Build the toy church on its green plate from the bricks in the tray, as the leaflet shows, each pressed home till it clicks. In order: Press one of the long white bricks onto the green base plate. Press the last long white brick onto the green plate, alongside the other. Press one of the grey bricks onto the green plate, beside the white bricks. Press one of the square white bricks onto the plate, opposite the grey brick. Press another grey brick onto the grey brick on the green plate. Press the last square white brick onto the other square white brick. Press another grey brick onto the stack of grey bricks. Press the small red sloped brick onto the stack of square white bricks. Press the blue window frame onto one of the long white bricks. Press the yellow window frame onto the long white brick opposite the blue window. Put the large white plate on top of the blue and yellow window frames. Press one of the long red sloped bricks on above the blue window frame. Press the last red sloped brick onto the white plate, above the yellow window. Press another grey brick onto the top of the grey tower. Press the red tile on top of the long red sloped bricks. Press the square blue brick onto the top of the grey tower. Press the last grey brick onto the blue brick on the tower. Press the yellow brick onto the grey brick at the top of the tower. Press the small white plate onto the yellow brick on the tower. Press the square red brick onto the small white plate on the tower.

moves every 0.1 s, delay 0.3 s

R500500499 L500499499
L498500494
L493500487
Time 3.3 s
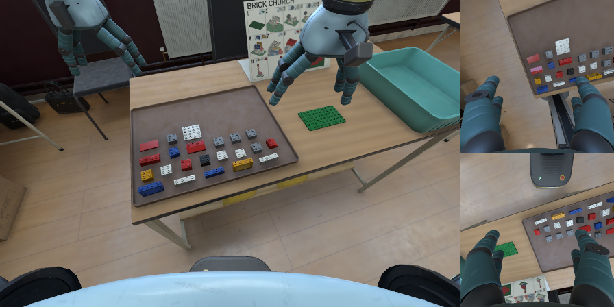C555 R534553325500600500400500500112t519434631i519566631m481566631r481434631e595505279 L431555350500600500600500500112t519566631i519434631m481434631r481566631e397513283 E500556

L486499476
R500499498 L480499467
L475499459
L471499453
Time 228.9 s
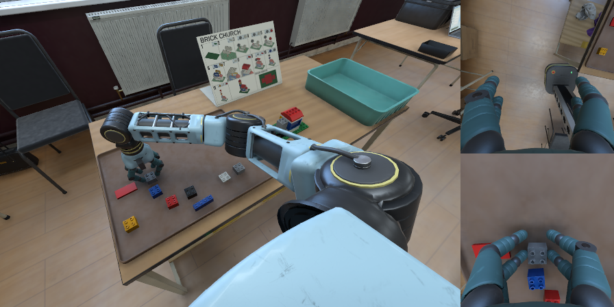C549 R428628343496600507585500552025t518479631i519521631m481523631r481477631e507575333 L377556237500600500572500569112t519566631i519434631m481434631r481566631e393527166 E456550

R501496499t500488506i500517508m500498501r500502501
R501489499t500487506i500518508
R501482500
R502476500m500495500r500505500
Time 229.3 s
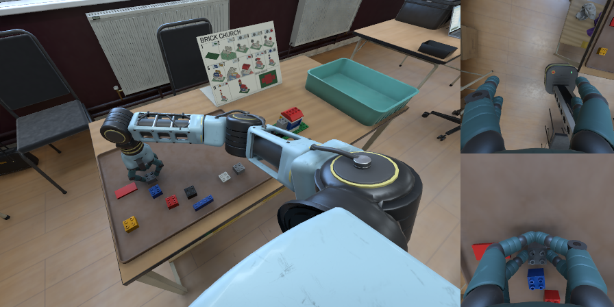C549 R428628343496600507585500552000t518492626i519502624m481521630r481479630e507575333 L377556237500600500572500569112t519566631i519434631m481434631r481566631e393527166 E456550

R502478500t500499500
R502485500i500501500m500494499r500506499
R501493500
Rt500501500i500499500m500493498r500507498
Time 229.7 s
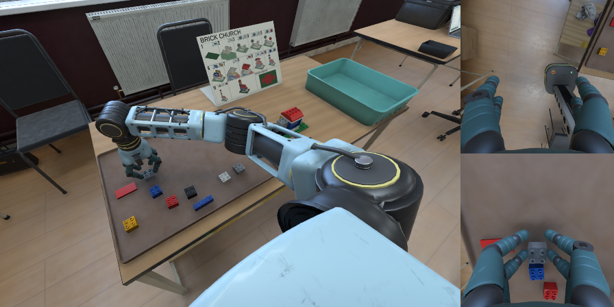C549 R428621343496600507585500552023t518480631i519519631m481522632r481478632e507573334 L377556237500600500572500569112t519566631i519434631m481434631r481566631e393527166 E456550

hold
Rm500492498r500508498
R503499500m500492497r500508497
R509496503m500491497r500509497
R517493507500499500500e515496509
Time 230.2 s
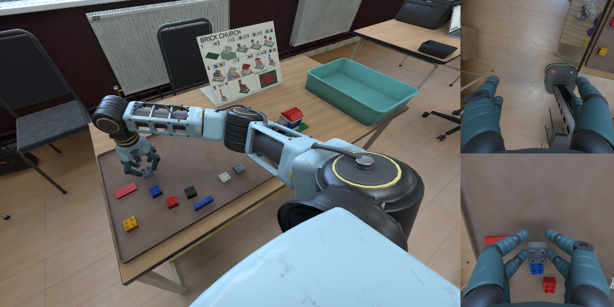C549 R428620343496600507585500552022t518481631i519519631m481522632r481478632e507572334 L377556237500600500572500569112t519566631i519434631m481434631r481566631e393527166 E456550

R531492513500495500500m500490497r500510497
R542493518500490500500
R550494522499484500500m500489496r500511496
R553495523499480499500
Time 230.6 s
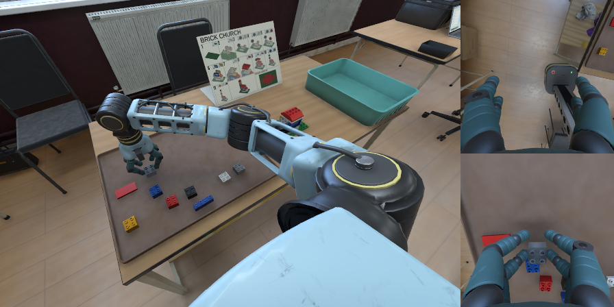C549 R431618344496600507585500553022t518481631i519519631m481522632r481478632e509572335 L377556237500600500572500569112t519566631i519434631m481434631r481566631e393527166 E456550

R554495523499478499500m500488496r500512496
R554495523500477499500
R554495523500476499500
R554495523500476499500m500487496r500513496e548486503
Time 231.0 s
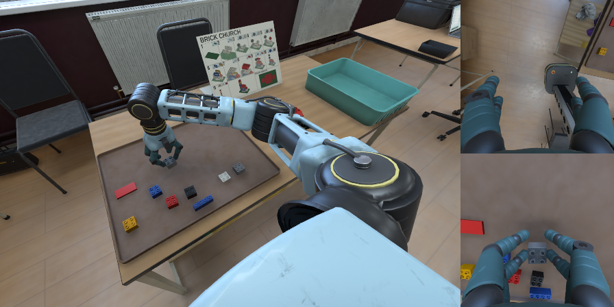C549 R447616351494600506574500568022t518481631i519519631m481521631r481478631e524571341 L377556237500600500572500569112t519566631i519434631m481434631r481566631e393527166 E456550

R554495523499476499500
R553495523499476499500m500486496r500514496
R553495523499476499500
R553495523500476499500r500515495
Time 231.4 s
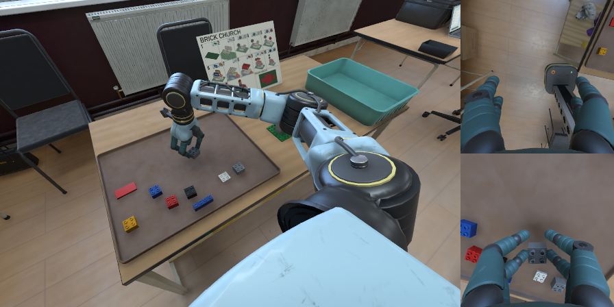C549 R465615359493600505552499585022t518481631i519519631m481521631r481479631e542568343 L377556237500600500572500569112t519566631i519434631m481434631r481566631e393527166 E456550

R553495523500477499500m500485495
R553495523500477499500
R552494523500477499500m500484495r500516495
R552495523500477499500
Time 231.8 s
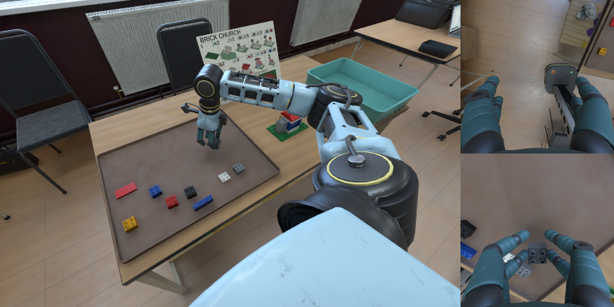C549 R483613367493600503526499597021t518481631i519519631m481521631r481479631e558563341 L377556237500600500572500569112t519566631i519434631m481434631r481566631e393527166 E456550

R552495522500476499500m500483495r500517495
R553495522500476499500
R552494522500476500500m500483494r500517494
R553494522500477500500m500482494r500518494
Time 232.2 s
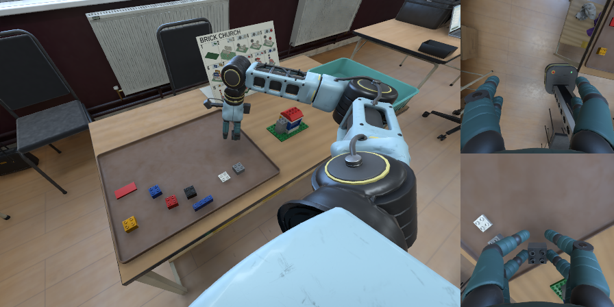C549 R500612375493600501499499600021t518481631i519519631m481521631r481479631e570557337 L377556237500600500572500569112t519566631i519434631m481434631r481566631e393527166 E456550

R552494522501477500500
R552495522501477499500
R553495523501478499500m500481494r500519494
R552495522500480499500m500481493r500519493
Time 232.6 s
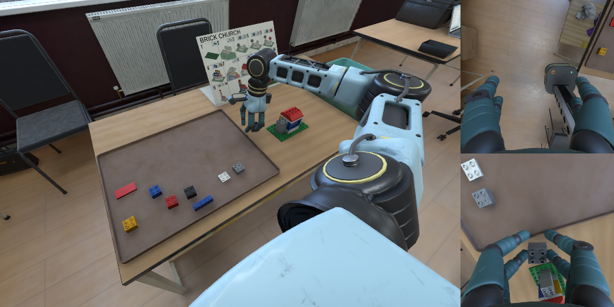C549 R518610383493600499471499596021t518481631i519519631m481521632r481479632e578551332 L376556237500600500572500569112t519566631i519434631m481434631r481566631e393527166 E456550

R548496520500485499500
R542498517m500480493r500520493
R529504512501496499500
R517509506
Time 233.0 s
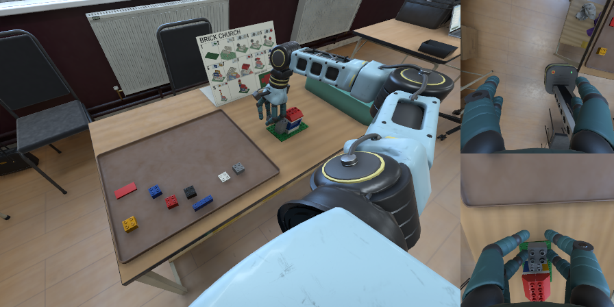C549 R536608391493600497448499586021t518481631i519519631m481521632r481479632e582548329 L376556237500600500572500569112t519566631i519434631m481434631r481566631e392527166 E456550

R508508502m500479492r500521492
hold
R501501500500500500500
Rm500478492r500522492
